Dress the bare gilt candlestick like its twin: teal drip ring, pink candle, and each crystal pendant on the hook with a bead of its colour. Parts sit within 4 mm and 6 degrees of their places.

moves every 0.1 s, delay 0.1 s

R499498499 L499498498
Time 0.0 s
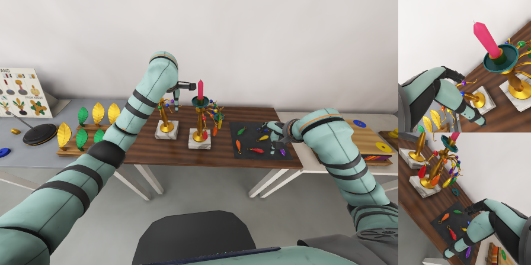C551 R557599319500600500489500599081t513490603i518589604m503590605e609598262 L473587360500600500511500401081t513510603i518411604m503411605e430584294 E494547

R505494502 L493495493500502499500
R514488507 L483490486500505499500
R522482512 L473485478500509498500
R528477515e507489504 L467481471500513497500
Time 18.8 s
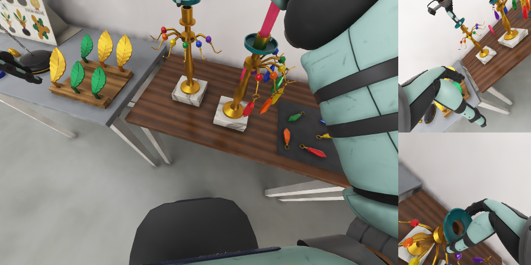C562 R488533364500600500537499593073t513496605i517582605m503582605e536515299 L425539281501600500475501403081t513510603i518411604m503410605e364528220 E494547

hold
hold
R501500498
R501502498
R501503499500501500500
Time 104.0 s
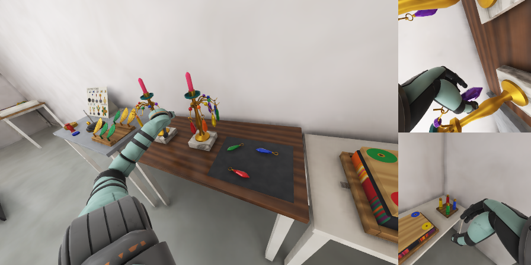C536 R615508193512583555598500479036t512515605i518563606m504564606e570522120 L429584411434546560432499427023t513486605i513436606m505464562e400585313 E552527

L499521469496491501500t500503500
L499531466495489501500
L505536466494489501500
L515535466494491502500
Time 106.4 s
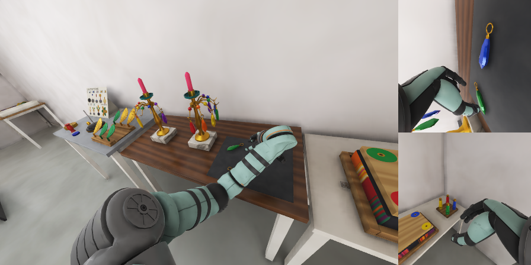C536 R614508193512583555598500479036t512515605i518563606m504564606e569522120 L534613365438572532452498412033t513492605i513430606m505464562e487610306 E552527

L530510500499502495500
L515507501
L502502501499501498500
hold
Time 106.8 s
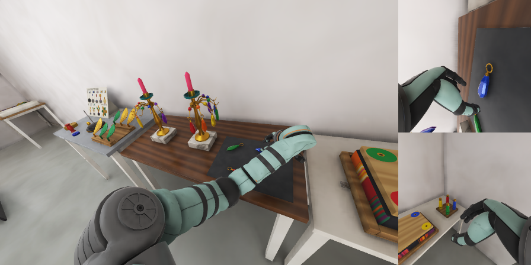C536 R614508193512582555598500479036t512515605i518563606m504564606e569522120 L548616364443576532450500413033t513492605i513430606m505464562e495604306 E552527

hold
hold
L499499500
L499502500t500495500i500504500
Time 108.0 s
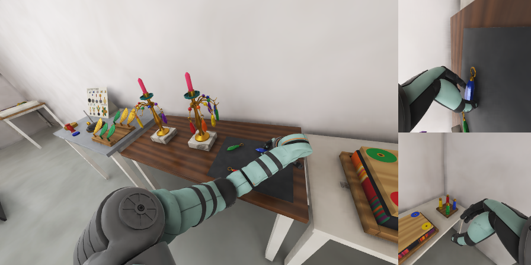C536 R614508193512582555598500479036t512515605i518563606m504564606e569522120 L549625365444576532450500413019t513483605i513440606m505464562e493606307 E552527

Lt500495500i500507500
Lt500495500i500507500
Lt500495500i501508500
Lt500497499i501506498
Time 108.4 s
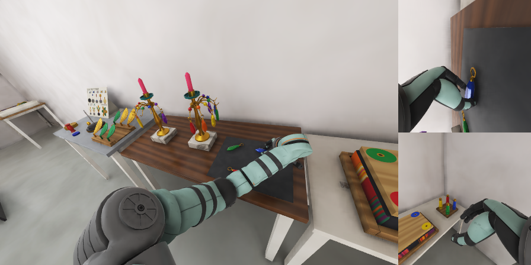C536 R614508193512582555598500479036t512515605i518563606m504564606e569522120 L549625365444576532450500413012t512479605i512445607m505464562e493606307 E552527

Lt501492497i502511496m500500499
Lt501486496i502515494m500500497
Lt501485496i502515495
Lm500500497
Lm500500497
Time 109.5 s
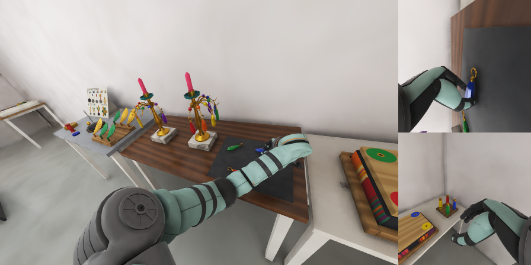C536 R614508193512582555598500479036t512515605i518563606m504564606e569522120 L549624365444576532450499413010t512478604i513448606m506463555e493606307 E552527

L472481489500485498500t501491498i501509497m500499498
L461484486499479496500t501489498i502510497
L456486487498475494500t501488497i502512496
L453487488498473492500t501486497i502513496
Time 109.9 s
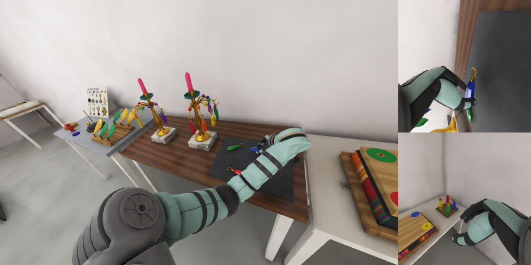C536 R614508193512582555598500479036t512515605i518563606m504564606e569522120 L538617360442579520467500405011t513478605i513448606m506463553e493609301 E552527

L451488489499474489500t501485496i502514495e501510480
L448488491500475487500e498510483
L447487493501476485500e498507486
L447487495502477485500e495506492
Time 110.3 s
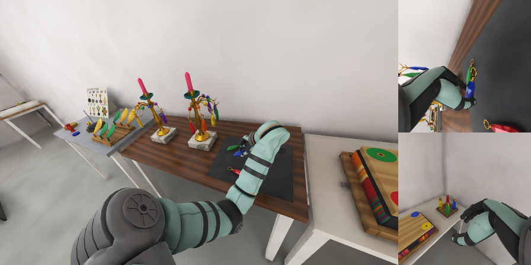C536 R614508193512583555598500479036t512515605i518563606m504564606e569522120 L517612354454589498506501400011t513478605i513448606m506462553e493614291 E552527

L446486496503477485500e494505498
L446485499505477486500
L447484501506478487500
L448483503507478488500
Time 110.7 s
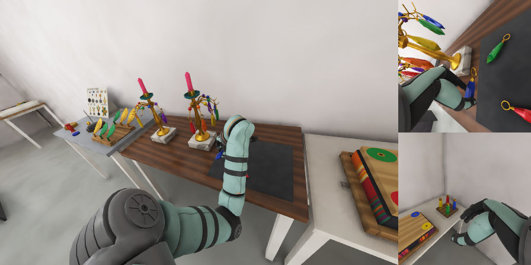C536 R614508193512582555598500479036t512515605i518563606m504564606e569522120 L495607353479597491539500408011t513478605i513448606m506462553e491616289 E552527

L448483506508478489500
L449482509508478491500
L450481511508478492500e498490523
L451480513509478492500
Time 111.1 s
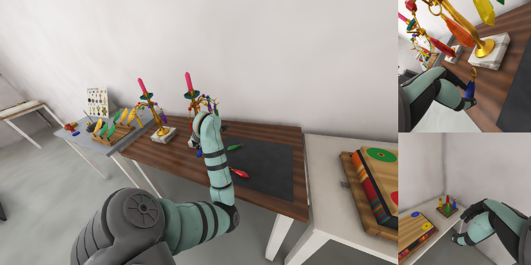C536 R614508193512582555598500479036t512515605i518563606m504564606e569522120 L476601354497600497564500423010t513478605i513448606m506462553e491614295 E552527

L452480515510478493500
L454480518510477495500
L456479521511477496500
L457478523511477496500
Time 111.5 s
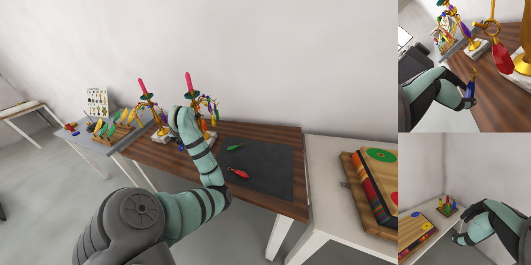C536 R614508193512582555598500479036t512515605i518563606m504564606e569522120 L453592362508599513588499452010t513478605i513448606m506462553e488609308 E552527

L459478526512476497500
L462479528512475499500
L465481529513475499500
L468482531514475500500
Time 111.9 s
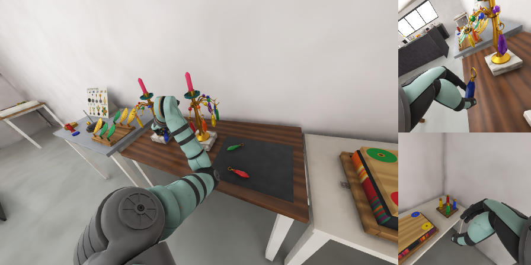C536 R614508193512582555598500479036t512515605i518563606m504564606e569522120 L435583374504595532599500487010t513478605i513448606m506462553e480601320 E552527

L470484534514475502500
L474489534512480502500
L481496530509486502500e482492511
L488499521506492502500e486496506
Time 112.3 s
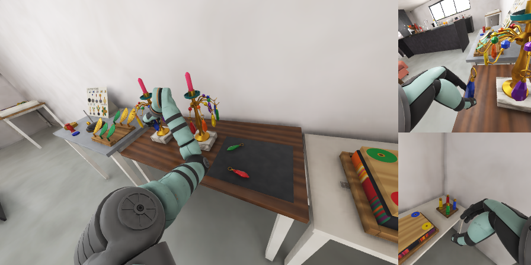C536 R614508193512582555598500479036t512515605i518563606m504564606e569522120 L422577389489587548598500522011t513478605i513448606m506462553e472594329 E552527

L494499509
hold
Lt500490497i502510497
Lt500493498i501506498
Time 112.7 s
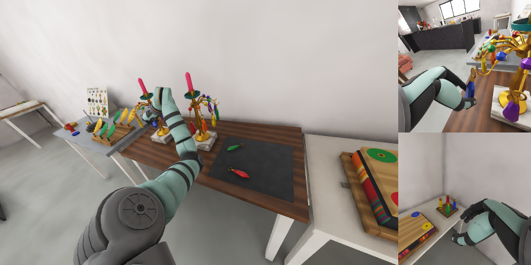C536 R614508193512582555598500479036t512515605i518563606m504564606e569522119 L419577394484585551596500529011t513478605i513448606m506462553e468593330 E552527

L499500501503500501500m500500501
L498501504506500502500
L497503505506500502500i501507498
L497504506506500502500
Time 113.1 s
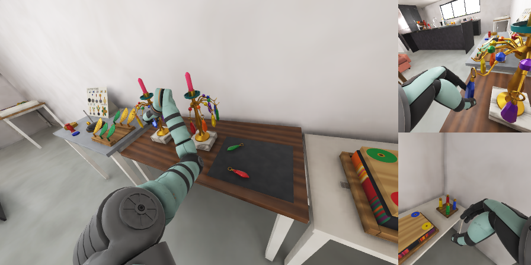C536 R614508193512583555598500479036t512515605i518563606m504564606e569522120 L418578395483582555596501529011t513478604i513447605m506462554e467595329 E552527

L497504506507500502500
L497504506507500501500
L497505506506500501500
L497506507505500502500
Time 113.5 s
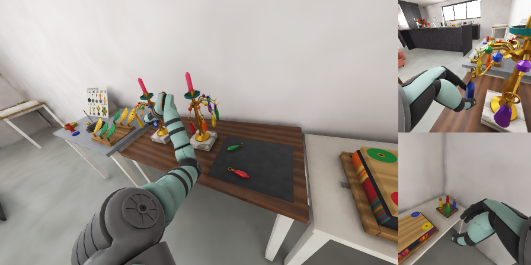C536 R614508193512583555598500479036t512515605i518563606m504564606e569522120 L417580399481576562596500529011t513478604i513447605m506462554e465599327 E552527

L497505506506500502500
L497503506507500502500
L497502506507500502500
L498501505507500502500
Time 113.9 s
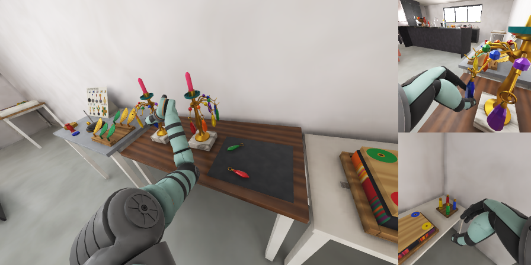C536 R614508193512583555598500479036t512515605i518563606m504564606e569522120 L416583402478569569596501529011t513478604i513447605m506462554e462602325 E552527

L498501503506500502500
L499501501
L499501500
hold
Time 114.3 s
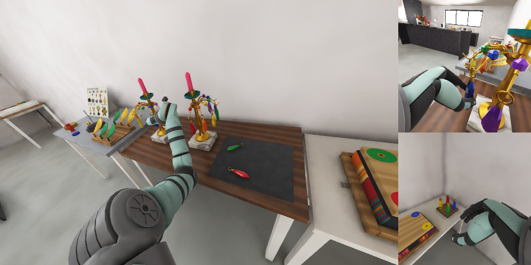C536 R614508193512583555598500479036t512515605i518563606m504564606e569522120 L416584404477563574596501529011t513478604i513447605m506462554e460605323 E552527

hold
Lt501495499i501506499m500500501
Lt500498500i500502500
Lt500501500i500499500m500500499
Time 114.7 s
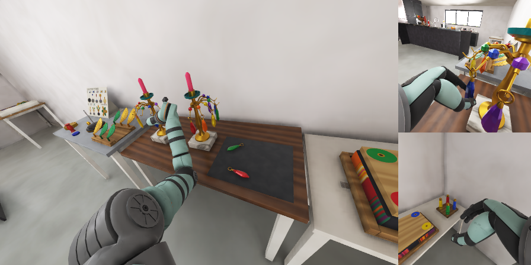C536 R614508193512582555598500479036t512515605i518563606m504564606e569522120 L415584404477563574596501529011t513478604i513447606m506463554e460605323 E552527

Lt500501500m500500499
Lt500502500i500498500
Lt500502500i500498500
Lt500505500i500493500m500500502
Lt500505500i500492500m500501505
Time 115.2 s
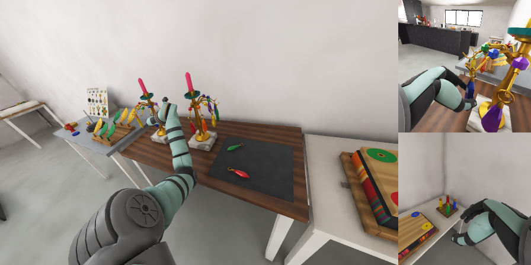C536 R614508193512583555598500479036t512515605i518563606m504564606e569522120 L415584404477563574596501529015t512481605i513444606m506463553e460605323 E552527

Lt500503500m500500505
Lm500500505
Lm500500504
hold
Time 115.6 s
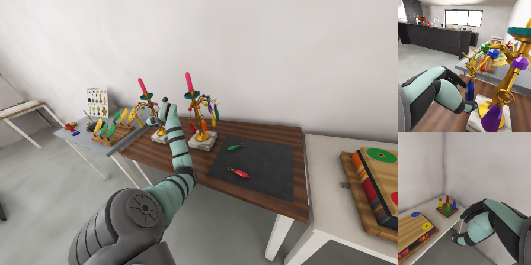C536 R614508193512583555598500479036t512515605i518563606m504564606e569522120 L415584404477563574596501529022t512485605i513437606m506463559e460605323 E552527

hold
Lm500500501
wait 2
L502492492t501505500i500496499
L504486485t501507500i500493499
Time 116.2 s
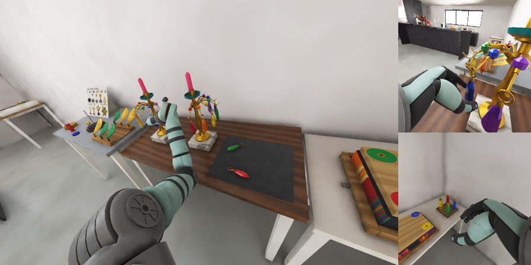C536 R614508193512583555598500479036t512515605i518563606m504564606e569522120 L416584404477563574596501529023t512485605i513436606m506463562e460605323 E552527

L504483482t500506500i500494500e506501499
L504482482e506500500
L505483482e508498500
L506484481e510498499
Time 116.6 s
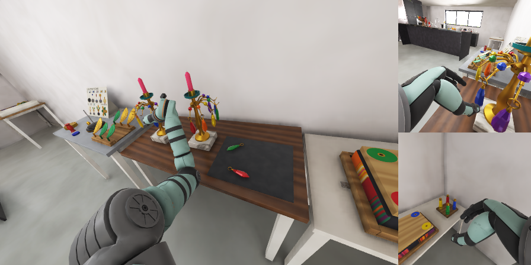C536 R614508193512583555598500479036t512515605i518563606m504564606e569522120 L418576396477563574596501529032t513491605i513430606m506463562e463605323 E552527

L512489475499499499500e515502495
L519495468497500499500
L526505465495503499500
L531515465493506498500
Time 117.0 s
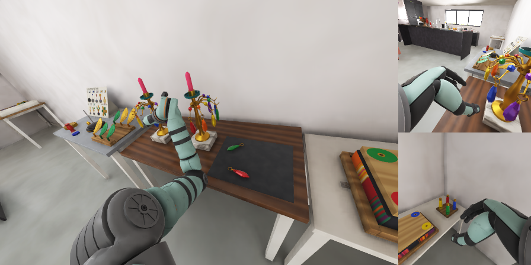C536 R614508193512583555598500479036t512515605i518563606m504564606e569522120 L425573384478565573596501528033t513491605i513430606m506463562e469606320 E552527

L533520467490510498500e524514472
L535522471487515498500e522512472
L536525475484518498500e523508473
L538525478482520499500e523505474
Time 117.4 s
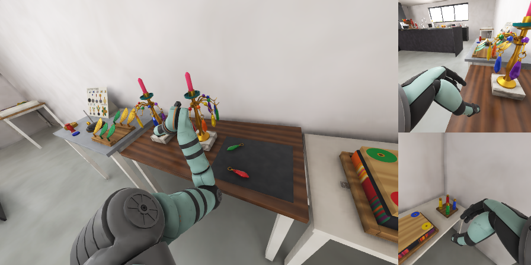C536 R614508193512583555598500479036t512515605i518563606m504564606e569522120 L441583370493577564599501510033t513491605i513430606m506463562e480612308 E552527

L540525482481521500500e521504475
L542525485482522501500e519503475
L544524488483522502500e516503476
L545522492484522504500e509503480
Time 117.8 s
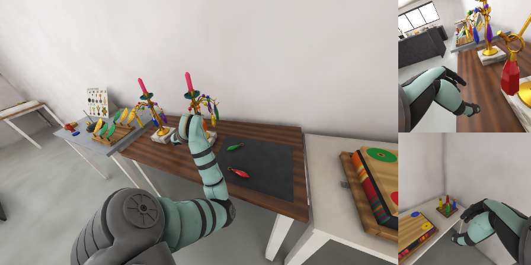C536 R614508193512583555598500479036t512515605i518563606m504564606e569522120 L460595362509591541597501477033t513491605i513430606m506463562e489615297 E552527

L546521497486524505500e500505487
L547520501488525505500e497505492
L548518506489525506500e499502497
L549514512491526506500e501498504
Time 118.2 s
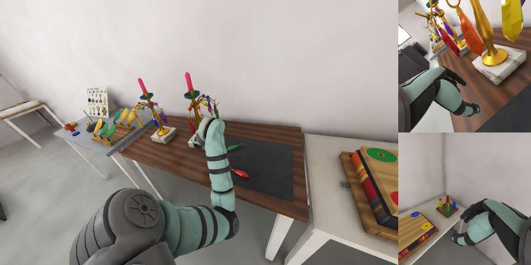C536 R614508193512582555598500479036t512515605i518563606m504564606e569522120 L479604360511597520585501448033t513491605i513430606m506463562e490617290 E552527

L547511517493528505500e499496510
L543508520494528505500e497495517
L540507524495528506500
L536508527497526506500
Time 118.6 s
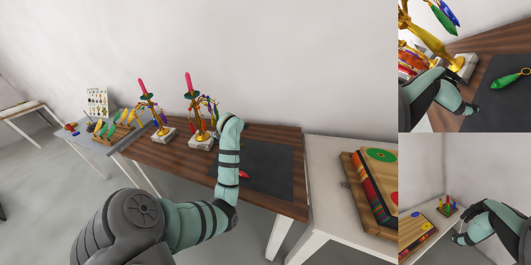C536 R614508193512582555598500479036t512515605i518563606m504564606e569522120 L502610368504600503552500415033t513491605i513430606m506463562e490615294 E552527

L526512524499518503500
L517515518500509499500
L508509510500504498500
L501502504
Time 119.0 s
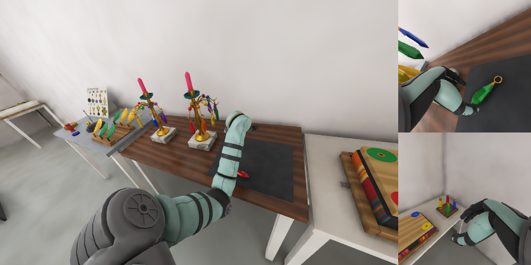C536 R614508193512582555598500479036t512515605i518563606m504564606e569522120 L513616376499600500532500405033t513491605i513430606m506463562e486613302 E552527

hold
hold
hold
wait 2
L498499501
